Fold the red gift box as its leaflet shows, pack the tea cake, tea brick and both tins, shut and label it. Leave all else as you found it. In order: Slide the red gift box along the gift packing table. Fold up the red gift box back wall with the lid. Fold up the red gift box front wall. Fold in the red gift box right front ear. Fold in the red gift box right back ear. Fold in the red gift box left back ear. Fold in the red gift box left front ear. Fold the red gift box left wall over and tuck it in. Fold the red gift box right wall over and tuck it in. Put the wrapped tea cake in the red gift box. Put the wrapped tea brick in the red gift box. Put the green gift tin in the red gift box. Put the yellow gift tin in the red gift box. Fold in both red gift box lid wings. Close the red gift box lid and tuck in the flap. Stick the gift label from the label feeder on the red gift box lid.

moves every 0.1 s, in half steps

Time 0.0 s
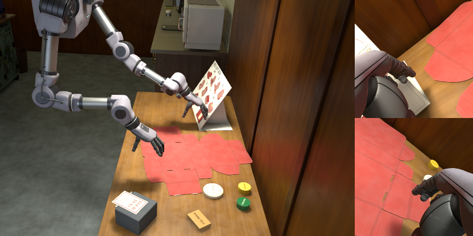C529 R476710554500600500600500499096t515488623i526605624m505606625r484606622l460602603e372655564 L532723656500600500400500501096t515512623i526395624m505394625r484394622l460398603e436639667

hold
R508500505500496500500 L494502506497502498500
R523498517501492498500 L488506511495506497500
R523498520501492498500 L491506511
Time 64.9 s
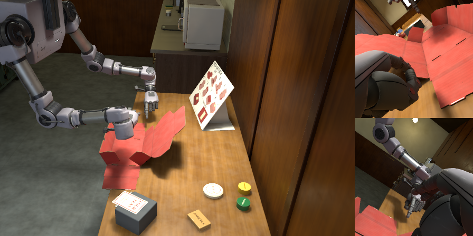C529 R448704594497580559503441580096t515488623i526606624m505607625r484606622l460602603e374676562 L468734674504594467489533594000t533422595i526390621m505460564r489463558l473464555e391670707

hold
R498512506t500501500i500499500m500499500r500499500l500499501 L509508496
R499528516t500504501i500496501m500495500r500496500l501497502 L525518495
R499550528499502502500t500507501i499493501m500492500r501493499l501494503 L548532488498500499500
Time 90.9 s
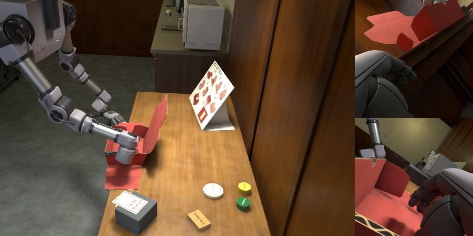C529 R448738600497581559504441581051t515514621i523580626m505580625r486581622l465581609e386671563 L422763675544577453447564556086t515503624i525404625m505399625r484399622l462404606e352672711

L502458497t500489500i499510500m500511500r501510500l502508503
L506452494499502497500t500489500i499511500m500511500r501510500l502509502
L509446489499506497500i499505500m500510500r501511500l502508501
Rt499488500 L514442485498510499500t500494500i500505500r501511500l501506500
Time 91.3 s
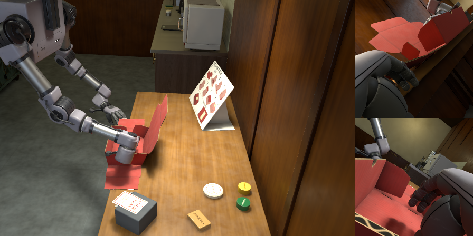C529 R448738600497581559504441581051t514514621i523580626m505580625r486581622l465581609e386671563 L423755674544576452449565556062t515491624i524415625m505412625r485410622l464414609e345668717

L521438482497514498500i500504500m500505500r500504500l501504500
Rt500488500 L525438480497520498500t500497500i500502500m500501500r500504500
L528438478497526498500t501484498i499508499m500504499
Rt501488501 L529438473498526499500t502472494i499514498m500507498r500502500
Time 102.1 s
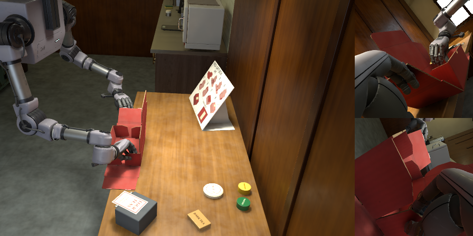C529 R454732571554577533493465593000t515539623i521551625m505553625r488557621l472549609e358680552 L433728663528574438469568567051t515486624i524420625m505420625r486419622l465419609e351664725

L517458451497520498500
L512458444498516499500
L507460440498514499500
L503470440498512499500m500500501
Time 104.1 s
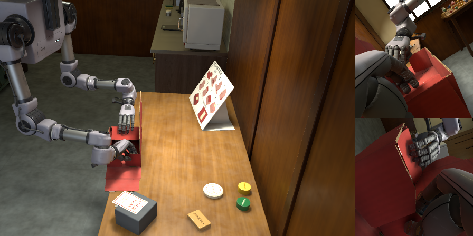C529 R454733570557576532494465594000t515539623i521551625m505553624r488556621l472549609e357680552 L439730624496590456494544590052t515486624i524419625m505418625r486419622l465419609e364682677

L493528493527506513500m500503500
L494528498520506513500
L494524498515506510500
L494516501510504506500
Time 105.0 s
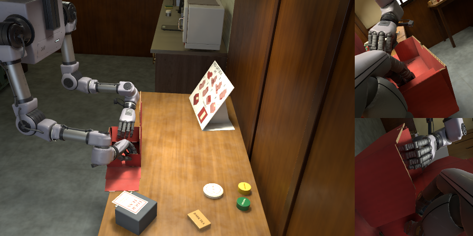C529 R454733570557576532494465594000t515539623i521551625m505553624r488556621l472549609e357680552 L437736623486595472496527596052t515486624i524419625m505419625r486419621l465419609e368682667

L487508494505494503500t500495500i500500501m500501500r500500501l501505500
L478512486511490509500i500500501m500499500
Rt505523490i498480489r500498499 L481510488514492511500t500496500i500500499l501505500
L492506497514498511500t500501500i500500499l500501500
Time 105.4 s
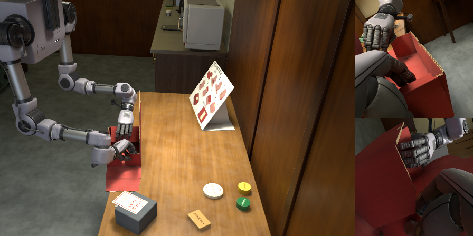C529 R454733571557576532494465593000t515539623i521550625m505553624r488556621l472549609e357680552 L434737621481596479489520597049t515483624i524420625m505418625r486419622l466424609e365682663

L496506502512500510500t501486498i499507499m500504500r500502499l500501500
L495506504510502511500t502472493i499515498m500509498r500504499l500502500
L497506505510502511500t504462487i498520496m500511497r500505499
L500502504508502510500t503467488m500510497r500506500l500504500
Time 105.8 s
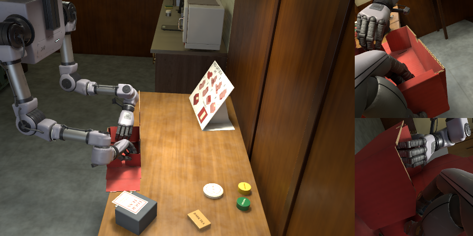C529 R454733571557576532493465593000t515539623i521550625m505553624r488556621l472549609e357680552 L433739623474596486489511599032t516472623i523426625m505423624r486422621l466425609e368681660

L502500501505500510500t503468488i498520496m500513498r500506500l500504500
L500498500504500509500i498520495r500506499l500505500
L501498503504500509500t503469488i498520495m500512498r500506499l500505500
L498500503504502512500t503468487r500506499l500504500
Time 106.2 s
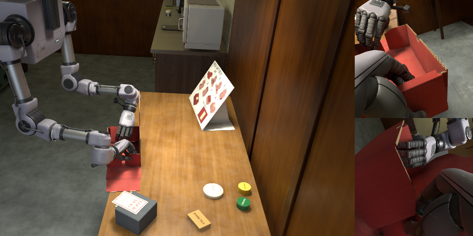C529 R454733570557576532493465593000t515539623i521550625m505553624r488556621l472549609e357680552 L433738623468594489489508599029t515472623i523429625m505426625r487425621l467427609e371681659

L497500508m500511497l500504500
L497500508502500508500l500504500
L495500508r500505500l499504500
L496500510500500507500l499504500
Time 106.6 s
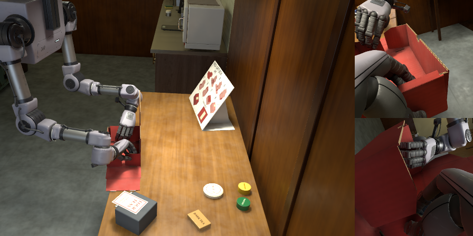C529 R454733571557576532493465593000t515539623i521550625m505553624r488557621l472549609e357680552 L433738623464593489489508599028t515471623i523429625m505426625r487425621l467428609e373681660

L496500510498500506500l499504500
L496500510498500503500l499504500
L495498508496500502500r500506499l499504500
L495498508l499504500
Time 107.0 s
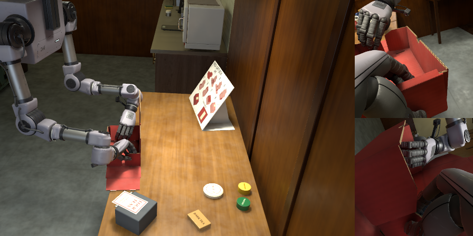C529 R454733571556576533493465593000t515539623i521550624m505553624r488558622l472549609e357680552 L433737624463592486490510599028t515471623i523429625m505427625r487426621l467428609e373681662

L496500510497500501500l499504500
Rt506522490 L497500508496500502500l499504500
L497500508l498504500
Ll498504500
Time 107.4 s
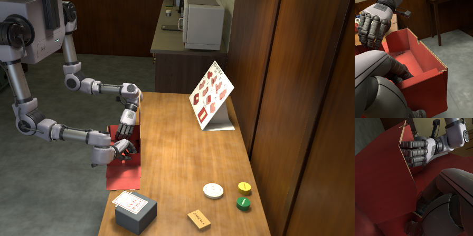C529 R454733571556576533493465593000t515539623i521550624m505553624r488558622l472549609e357680552 L433737625463592485490512599028t515470623i523429625m505427625r487426621l467428609e373681664

L497500505l498504500
Ll498504500
Ll498504500
Ll498504500
Lt504467485i499519494m500511497l498505500
L496498502496498500500t504466484i499520494m500512497l498505500
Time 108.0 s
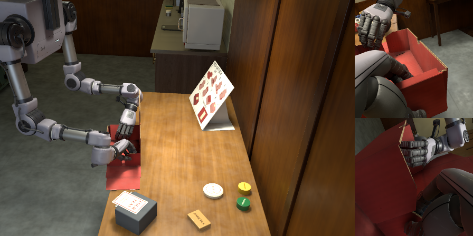C529 R454733571556576533493465593000t515539623i521550624m505553624r488558622l472549609e357680552 L433737625463591485490512599027t515470623i523429625m505427625r487426621l467428609e373681664

L496494500493496500500t504463483i498524493m500515496l498505500
L497492501490496501500r500506499l497505500
L498492503490498501500i498524492l497505500
Ll497505500
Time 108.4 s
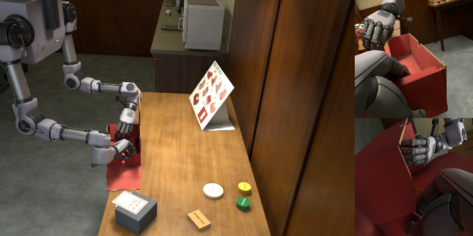C529 R454733571557576533493465593000t515539623i521550624m505553624r488558622l472549609e357680552 L432735625463591479488518598026t515470623i523429626m505428626r487427621l467428609e372682666

L500500504r500506499l497505500
L501504503504500500500l497505500
L500508500512498500500l497505499
R500506500 L498506499509498501500r500506499l497505499
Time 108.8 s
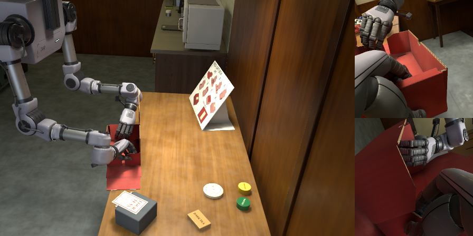C529 R454733571556576533493465593000t515539623i521549624m505553624r488558622l472549609e357680552 L432736625463591484488513598026t515470623i522431625m505428625r487427621l467429609e372681665

Ll497505500
Lt505462482i499522492l496504500
Ll496504500
Ll496505500
Ll496505500
Rt507522491 Ll496505500
L501500503493500500500l496504500
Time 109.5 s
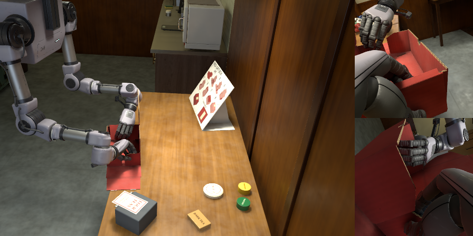C529 R454733571557576533493465593000t515538623i521549624m505553624r488558622l472549609e357680552 L432737625463591483488513598026t515470623i522431625m505428625r487427621l467429609e372681664

L500500504482500498500l496504500
L500498507477498499500l495504500
L498496506477498499500m500514495r500505499l495505500
L500496504478500498500t504464483r500505499l495505500
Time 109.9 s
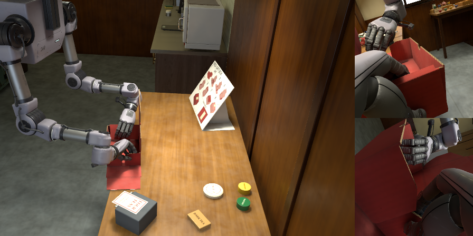C529 R454733571557576533493465593000t515538623i521549624m505553624r488558622l472549609e357680552 L432736626464589470489527596025t515469623i523430625m505429625r487428621l467429609e372682671

L500498504482498498500r500505499l495504500
L501498503488498500500r500505499l495504499
Lr500505499l495504499
L499498497506498502500i498523492r500505499l495504500
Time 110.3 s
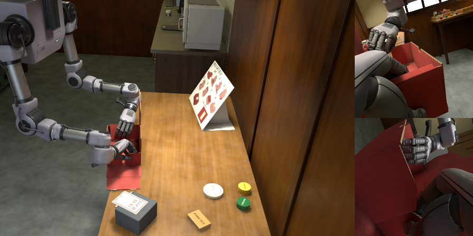C529 R454733571557576533493465593000t515538623i521549624m505553624r488558622l472549609e357680552 L432736626465587467489532594024t516469623i523430625m505429625r487428621l467429608e373682673

L500500496518498502500r500505499l494504500
L499502494524500503500r500505499l494504500
L499502494526500504500r500505499l494504500
L500500496517500504500r500505500l494504500
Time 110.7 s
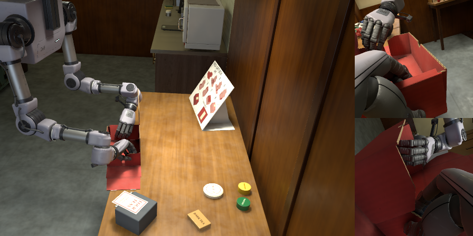C529 R454733571556576533493465593000t515538623i521549624m505553624r488558622l472549609e357680552 L432736625463591481488515598024t514470624i522432625m505430624r487429621l467430609e372682666

Lt506463482i499520493m500512496r500504500l494504500
Lt506462481m500511496r500504500l493503500
L499502502r500505499l493503500
Lr500505499l493503500
R497506501499506502500 L506502502502504501500t507462482r500504499l493503500
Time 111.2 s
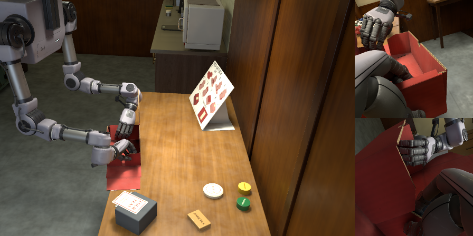C529 R454733571557576533493465593000t515538623i521549624m505553624r488558622l472549609e357680552 L432736625463591482488515598024t514470624i522432624m505431624r487429621l467430609e372681665

R493506500499510502500 L514504504502510501500r500504500l493503500
R490506501499514502500 L519504507499514502500i499519494r499504500l492503500
R489506498499514502500 L517504506499514502500t507461481i499519494m500510497r499504500l492503500
R487506501499514502500 L517504506501512503500r499504499l492503500
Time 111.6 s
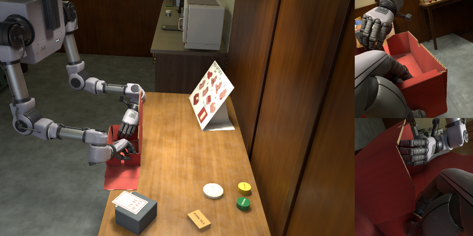C529 R453733571559576528500466594000t515538623i521549624m505553624r488558622l472549609e352681554 L435737626462591484496516599024t514470624i522432625m505431624r487429622l467430608e379681665

R490506501499514502500 L516504505502512501500i499519493r499505499l492503500
R493506500 L510502504t507462481i499519493r499504499l491503500
Rm500492496r500495498 L502502501502502501500i499519493r499504500l491503500
Lr499504500l491503500
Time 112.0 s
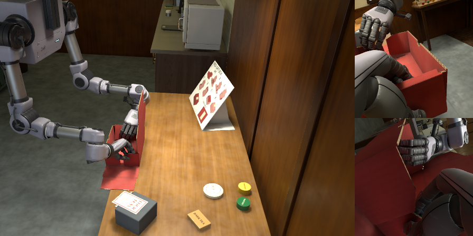C529 R452733571561576523506467594000t515538623i521549624m505553624r488558622l472549609e349682556 L438737627461591486503516599024t515470624i522432624m505431624r487430621l467431608e383680665

Li499519494r499504500l491503500
L498500499502498501500t505470488i499515496m500508498r499503500l495502500
L497500493510492499500t502489497i500505499m500503499r500501500l498501500
L496498488515484498500t500501500i500499500m500499500r500499500l500499500
R494506498 L493500486518488497500
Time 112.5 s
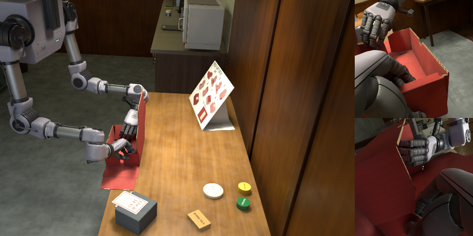C529 R452733571561576523506467594000t515538623i521549624m505553624r488558622l472549609e349682556 L438737626463592489497511599028t513475625i522433624m505431624r487429622l467430608e381680663

L491500487519494496500i500498500r500499500l500499500
L495500490517498496500t502497499i500498500m500499500r500499500l500499500
L493500493514500497500t502498499i500496500m500496500r500497500l499497500
Lt501499499m500495500r500496500l499495500
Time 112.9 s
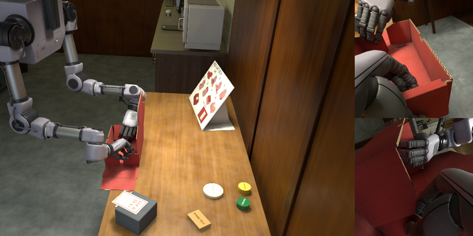C529 R452733571561576523506467594000t515538623i521549624m505553624r488557621l472549609e349682556 L437737625466594499495499600033t514477624i523430625m505428624r487426622l467428608e377680657

Lt501498499i500498500m500495500r500496500
Li500501500m500498500l500499500
Lt501497499i500502500m500501500l500501500
Lt501501500i500499501m500502501l500502501
Lt501496500i500500501m500499501l501503501
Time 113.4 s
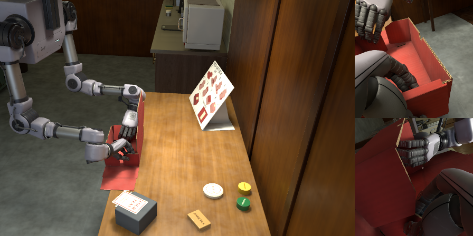C529 R452733571561576523506467594000t515538623i521549624m505553624r488557621l472549609e349682556 L437737625466594500495499600036t515478624i523429625m505425625r486422622l466425608e377679656

L499502497500498500500t502481496i499507499m500503500r500503500l501504501
L498502496500496500500t504466489i499516496m500507498r500505499l500503500
L497500498500496500500t505459482i498520493m500510497r500506499l500503500
L500500500t504466484i499518493r500506499l500504500
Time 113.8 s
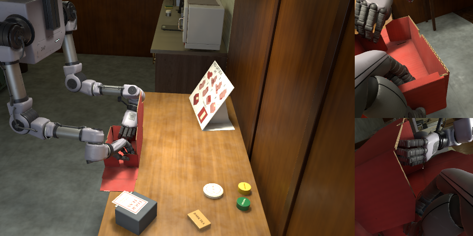C529 R452733571561576522507467594000t516538623i521550624m505552624r489555620l472549609e349682556 L436738625466594500494498600020t516466622i522433625m505429624r487426621l467427609e376680656

L502500504494498498500t503468484i498522492m500511497r500505499l500505500
L502498504488498500500t503469485i498522492l500505500
L501498506484500499500i498523492r500505499l500505500
L500498507482500498500m500510497l500505500
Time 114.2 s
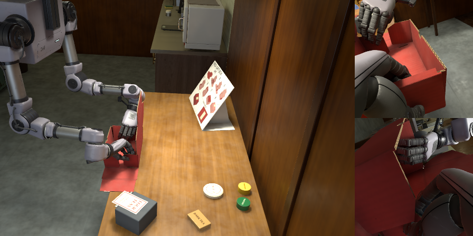C529 R452733570561576522507467594000t516538623i521550624m505552624r489554620l472549609e349682556 L436738625466594493493505600016t516463621i522434625m505431624r487429621l467429609e376680660

Ri498480489m500494497r500499500 L500498507481500497500l500505499
L500498507479498499500i498523491l500505499
L500498507481498500500r500504500l500505499
L498498506484498499500i498523491l500505500
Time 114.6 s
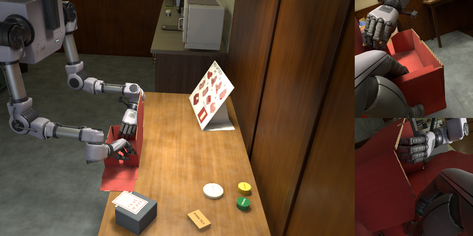C529 R452733571561576523507467594000t516538623i521550624m505552624r489555621l472549609e349682556 L436737626467592481494518598015t516463621i522434625m505432624r487430621l467430609e376681666

R497506501 L500496504l499505500
Lr500504499l499504500
L502496501496496500500r500504499l499504500
L502498501t502470485l499504500
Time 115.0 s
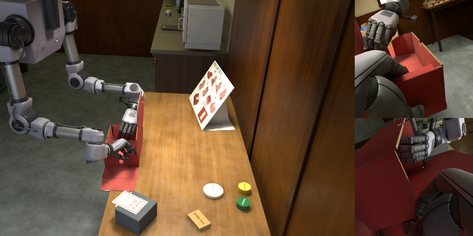C529 R452733571561576523506467594000t516538623i521550624m505552624r488556621l472549609e349682556 L436737627467592479495521598015t516464622i522435625m505433624r487432621l467432609e376681668

Ll499504500
Lr500504499l499505499
Lt502476490i499517494m500506498r500503499l499504500
L497498498504496498500t500492497i500506498m500502499r500501500l500501500
L492498495512494496500t500501500i500499500m500499500r500499500l500499500
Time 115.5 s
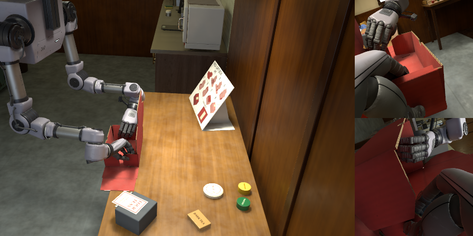C529 R452733571561576523506467594000t516538623i521550624m505552624r488556621l472549609e349682556 L436737627468593481495518598017t516465622i522434625m505432624r487431621l467431609e376681667

L487498491519494496500l500499500
L485500493525496497500i500499500m500499500r500499500l500499500
L487500494527500498500t500499500r500499500l500499500
L492500495527500498500t500500499i500498500m500498500r500498500l500498500
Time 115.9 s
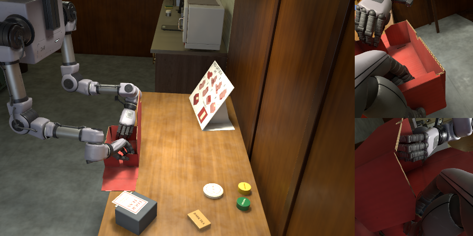C529 R452733571560576523506467594000t516538623i521550624m505553624r488556621l472549609e349682556 L434737626470595498493500600022t516468623i522432625m505430625r487429622l467430609e371681658

L495500497
L497500498507500500500m500499499l500499500
Lt501499499
L500500500500500500500l500501500
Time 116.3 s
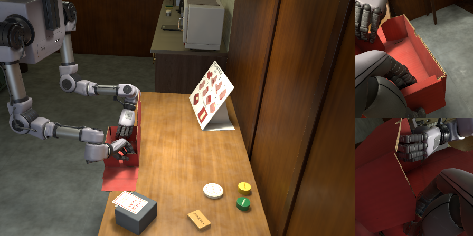C529 R452733571560576523506467594000t516538623i521550624m505553624r488557622l472549609e349682556 L433737625471595503493494600024t516468622i523430625m505428624r487427622l467428609e370680653

L499500502t500504502i500502500m500499501l501503500
Lt500497501i500505499m500501501l501504500
Lt500490498i499509498m500503500r500502500
Lt499506501i500499500m500503500r500503500l500499500
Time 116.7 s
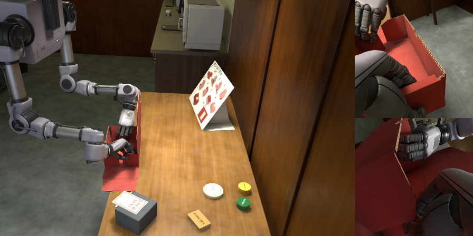C529 R452733571561576523506467594000t516538623i521550624m505553624r488557622l472549609e349682556 L433737625471596503493495600020t516467622i522433625m505429625r487428621l467431610e370680653

Rt505522491r500496498 Lt499510502r500502500
Lt499512503i500496501l499497500
Lt500505501i500499500l500499500
Lt500499500m500500501
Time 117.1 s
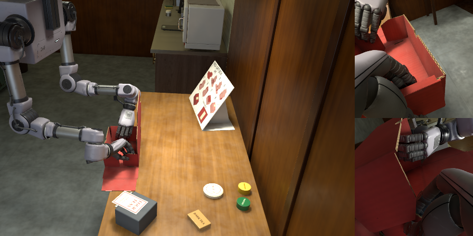C529 R451733571560576523506467594000t515538623i521550624m505553624r488557621l472549609e349682556 L433737625471596503493495600033t515478625i523430626m505429625r487429622l467429610e370680653

L500500500t500493499i500504500r500501500l501504500
Li500505500r500501500
R500506500502502501500 Lt500494500m500500499r500501500l501505500
Lt500496500i500501500l500501500
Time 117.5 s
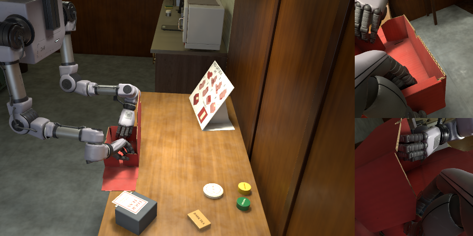C529 R451733571561576523507467594000t515538623i521550624m505553624r488557621l472549609e349682556 L433737625471596503493495600024t515471624i522433626m505429625r487429622l468432610e370680653

L499500502497500501500t500497500
L499500502491502499500t500496500i500499500l500499500
L500500504485502498500t500496500
L498500506482502498500t501491497i499507498m500502499r500502500l500501500
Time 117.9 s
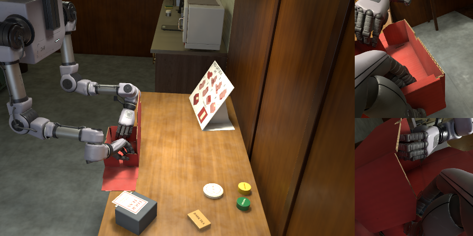C529 R451733571561576523507467594000t515538623i521550624m505553624r488557621l472549609e348682556 L433737625471596496494502600022t515468625i522431626m505429625r487429622l467431610e370680656

L498500506482502498500t503476490i499517495m500507498r500504499l500502499
L498500506481502497500t505464481i498524491m500511497r500506498l500503499
Rr500497499 L498500503480500494500t505465481i498523491m500509497r500506498l500503500
L499500502480500494500t504472484i498520491m500506498r500504499
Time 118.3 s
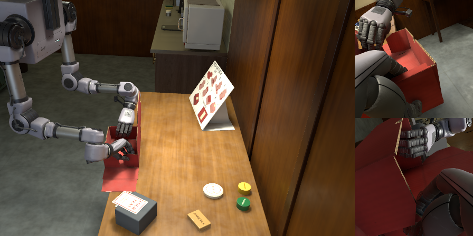C529 R452733571561576522507467594000t515538623i521550624m505552624r488555621l472549609e349682556 L433737626474595484495516599003t516456620i522438624m505437623r488436620l468434609e369681664

L499500502482502495500t504473485i498522491m500505498l500502500
R497506501 L501498503483500494500r500502500l500503500
L501496503484498495500
L501496503486498496500r500502500
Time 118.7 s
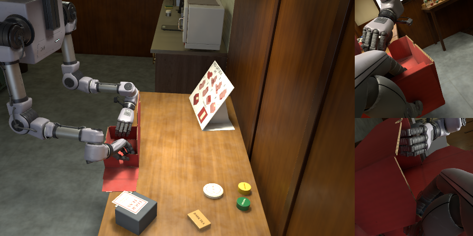C529 R452733570561576522507467594000t515538623i521550624m505552624r488556621l472549609e349682556 L433737626476594475498525597003t516457621i522439625m505439622r488438620l468434609e369682669

hold
L502498501494496498500
L502498501494496498500t502472484m500503499r500502500
hold
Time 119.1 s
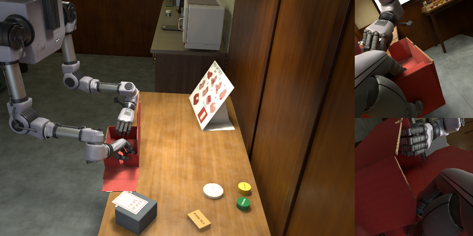C529 R452733571561576523507467594000t515538623i521550624m505553624r488556621l472549609e349682556 L433737627477594473499527596003t516457621i522439625m505439622r488440620l468434609e369682670

hold
R499506502501502503500 L503498502497492501500
R500506504499506502500 L510500504501484503500m500504498r500502500l500504499
R500506507499508502500 L517502506505486503500
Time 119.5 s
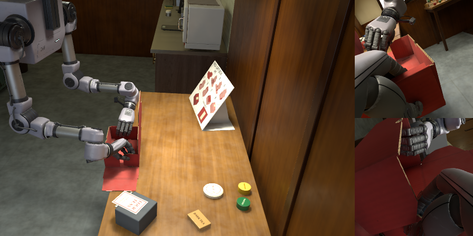C529 R452733571561576520509467594000t515538623i521550624m505553624r488557621l472549609e348682557 L434737627476594475494524597003t515458621i522440624m505439623r488440620l468434609e369682670

R500506507499508502500 L522502507507496504500
R500506507499508502500 L524500503507502507500t503472484i498519491r500504499l500501500
R500506507500508500500 L524502503509504508500
R497506505502506501500 L515502502507502507500
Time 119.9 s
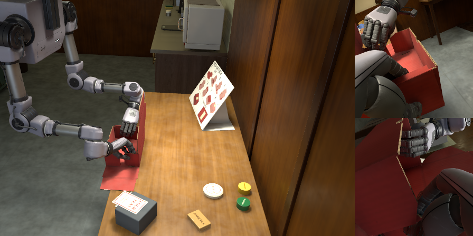C529 R453733572563576516515468594000t515538623i521550624m505552624r488556621l472549609e347682560 L438737629472595484498516599003t514458621i522441624m505439622r488439621l468435609e376681667

R496506502501504503500
L501502498t504472485r500505498
Ll499501500
Ll499501500
L499504497501500506500l499501500
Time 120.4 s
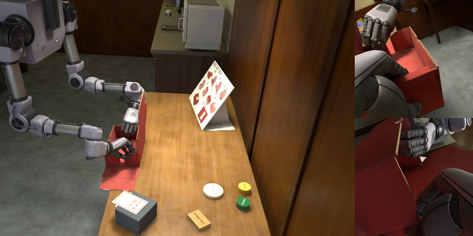C529 R453733572562577516516468593000t515538623i521550624m505552624r488556621l472549609e346682561 L439737629472595485498515599003t514459622i522441624m505439622r488439621l468435609e377681667

L500506496505502510500l499501500
L499508494507502514500l499501500
L497510493507500514500l499501500
L497512493509500513500l499501500
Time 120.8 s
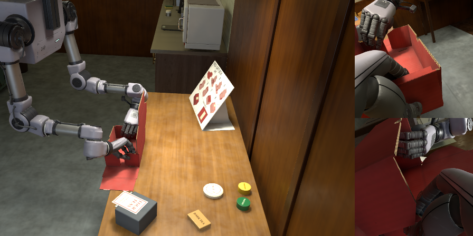C529 R453733572562577516516468593000t515538623i521550624m505552624r488556621l472549609e346682561 L439738629465593490499510599003t514458621i522441624m505439622r488440620l468435609e380680664

L495516492507502512500m500503499l499501500
L494518494504502509500t504473486l499501500
L493522493t506469481i499518492r500502500
Rt506522491i498479488r500499500 L493522493501498506500
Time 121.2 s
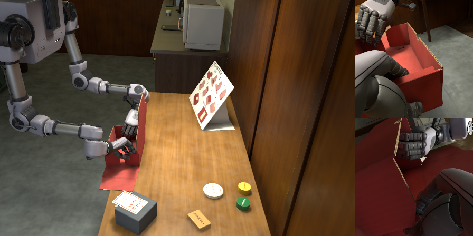C529 R453733573562577516516468593000t515538623i521550624m505552624r488555621l472549609e346682561 L439738629462592493500508600003t515458621i522441624m505439622r488440620l468436609e383679663

hold
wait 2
L491522492t503477489i499513495m500502500
Lt501493498i500504499m500501500r500501500
L491524492t500501500i500499500m500499500r500499500
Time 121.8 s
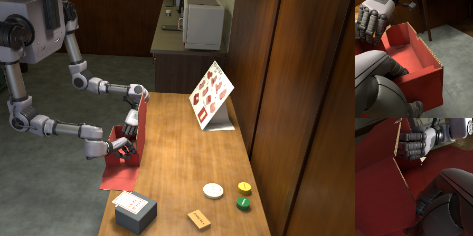C529 R453733573562577516516468593000t515538623i521550624m505552624r488555621l472549609e346682561 L439738629463593493500507600004t516459621i522440624m505439622r488439621l468436609e382679663

L491526492l500499500
L489526495t499499499i500498500r500498500l500498500
L488524500502500511500m500499500l500499500
L487524501l500501500
